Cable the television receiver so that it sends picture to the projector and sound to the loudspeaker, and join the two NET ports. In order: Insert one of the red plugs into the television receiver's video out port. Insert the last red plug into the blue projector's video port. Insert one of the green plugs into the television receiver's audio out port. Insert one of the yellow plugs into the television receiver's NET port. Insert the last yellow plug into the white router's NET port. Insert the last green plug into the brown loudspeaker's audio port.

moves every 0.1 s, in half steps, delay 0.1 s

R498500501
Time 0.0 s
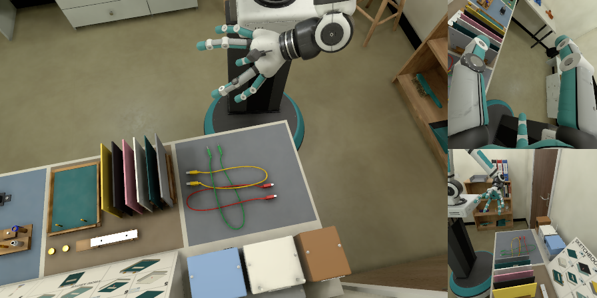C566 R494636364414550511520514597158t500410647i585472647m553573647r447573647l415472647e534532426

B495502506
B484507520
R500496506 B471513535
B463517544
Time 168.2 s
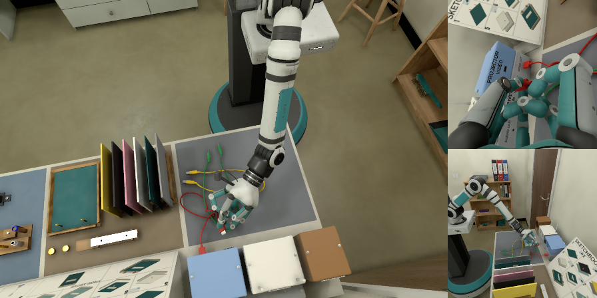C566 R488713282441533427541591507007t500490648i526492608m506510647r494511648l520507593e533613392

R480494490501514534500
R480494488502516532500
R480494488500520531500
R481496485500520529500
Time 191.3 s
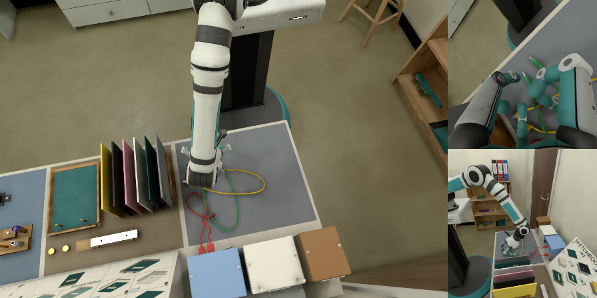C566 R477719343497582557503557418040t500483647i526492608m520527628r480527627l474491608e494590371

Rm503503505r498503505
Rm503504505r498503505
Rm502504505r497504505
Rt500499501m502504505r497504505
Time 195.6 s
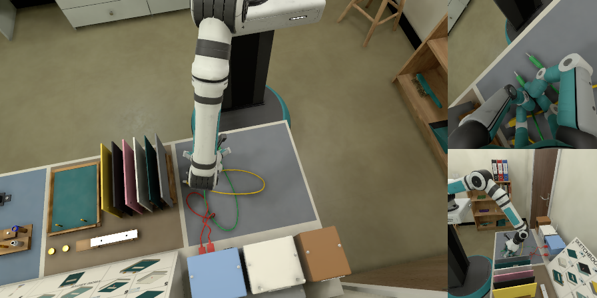C566 R476727343497582557505557418014t500521618i526492608m509507646r490509647l474491608e493596369

R499464502
R501458502
R501464502
R499478502
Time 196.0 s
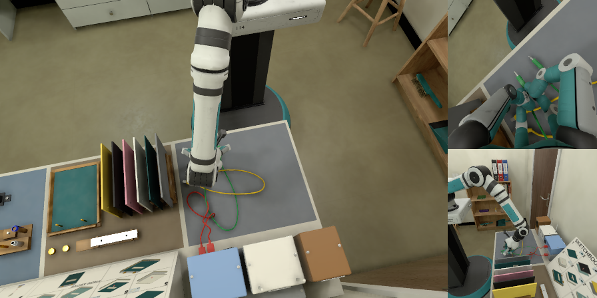C566 R476720343497582557505557418014t500521618i526492608m509507646r490509647l474491608e494590371

R499492502
R499498502502500501500
hold
hold
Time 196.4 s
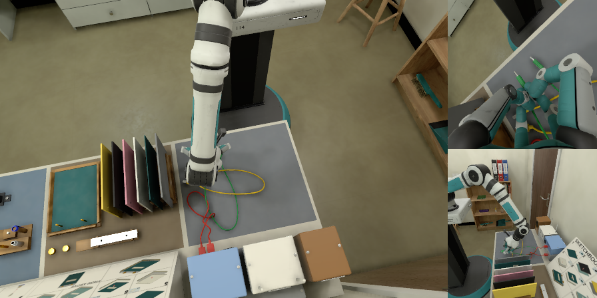C566 R476719343497582557505557418014t500521618i526492608m509507646r490509647l474491608e494589371

R505498497500508500500
R510496492500518500500
R514496487502528501500
R517496484502534501500
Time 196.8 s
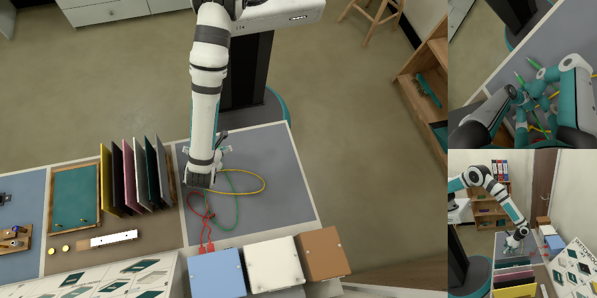C566 R478718342502582558497558418014t500521618i526492608m509507646r490509647l474491608e493590371

R519498483502536501500
R519496483502536499500
R521494483502536499500
R521494485502538501500
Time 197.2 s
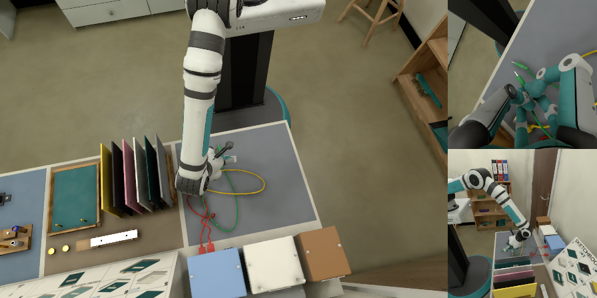C566 R483718337520580556473560424014t500521618i526492608m509507646r490509647l474491608e490594370

R521496485502538501500
R521496485502536501500
R521496485502536501500
R521494485500536500500
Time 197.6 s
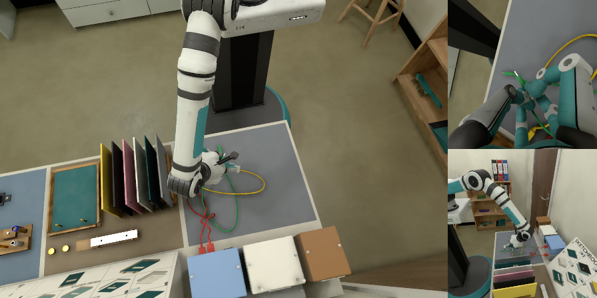C566 R489717333534580550452561437014t500521618i526492608m509507646r490509647l474491608e488595370

R521494485501536498500
R521494485502538499500
R521496485502538501500
R521496485502536501500
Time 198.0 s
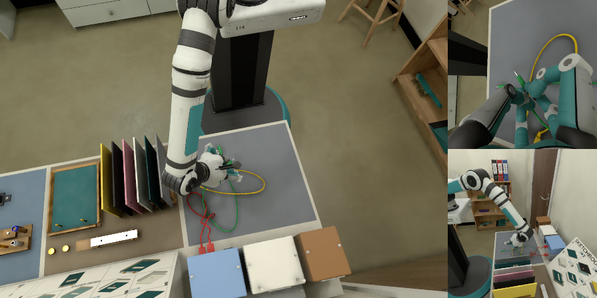C566 R494716329547579539436561454014t500521618i526492608m509507646r490509647l474491608e487593371

R519496484502536501500
R517496482502536501500
R517498484502536501500
R517498484502536501500
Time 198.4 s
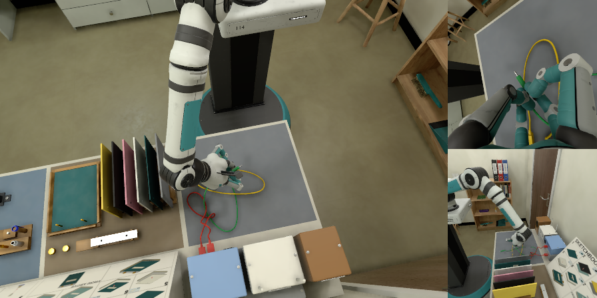C566 R498716324556578527426562474014t500521618i526492608m509507646r490509647l474491608e486591373

R517498484500538500500
R515498483500538500500
R514498481502536501500
R514500481502536501500
